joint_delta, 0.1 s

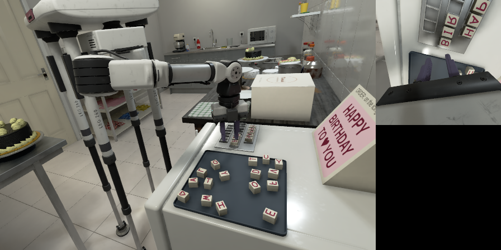R joints 47 101 -94 123 -83 81 -65, 634 99 65, -1 0 -100, 65 76 -1, 34. Torso joints 649. Base. Camera 989 -406 409, -68 60 -42, 70 70 -12

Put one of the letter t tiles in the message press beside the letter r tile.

R581488506486495514194500 B500500500
